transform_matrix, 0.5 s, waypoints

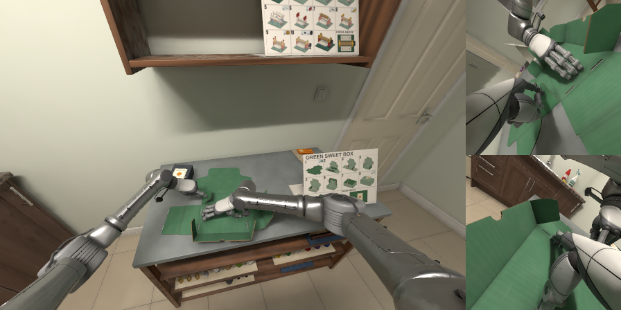R 578 36 -6, 2 0 -100, 0 100 0, 104, tips 6 -40 114, 24 143 112, 7 143 112, -12 144 108. L 697 192 41, 29 -12 -95, -4 99 -13, 0, tips 27 -85 102, 31 -118 132, 6 -43 74, -11 -41 64. Base. Camera 138 -2 717, 81 -2 -59, -3 -100 0
right matrix: -1.000 -0.001 0.019 0.578 -0.001 1.000 0.000 0.036 -0.019 0.000 -1.000 -0.006; gripper: 0.104; thumb: 0.006 -0.040 0.114; index: 0.024 0.143 0.112; middle: 0.007 0.143 0.112; ring: -0.012 0.144 0.108
left matrix: -0.956 -0.040 0.291 0.697 -0.077 0.990 -0.116 0.192 -0.283 -0.134 -0.950 0.041; gripper: 0.000; thumb: 0.027 -0.085 0.102; index: 0.031 -0.118 0.132; middle: 0.006 -0.043 0.074; ring: -0.011 -0.041 0.064
base: 0.000 0.000 0.000

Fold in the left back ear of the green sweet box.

right matrix: -1.000 -0.003 -0.001 0.577 -0.003 1.000 0.007 0.034 0.001 0.007 -1.000 -0.022; thumb: 0.007 -0.030 0.122; middle: 0.004 0.131 0.118; ring: -0.011 0.144 0.108
left matrix: -0.966 -0.039 0.257 0.700 -0.071 0.990 -0.118 0.178 -0.250 -0.132 -0.959 0.034; thumb: 0.028 -0.085 0.102; index: 0.031 -0.121 0.131; middle: 0.006 -0.042 0.071; ring: -0.011 -0.040 0.064
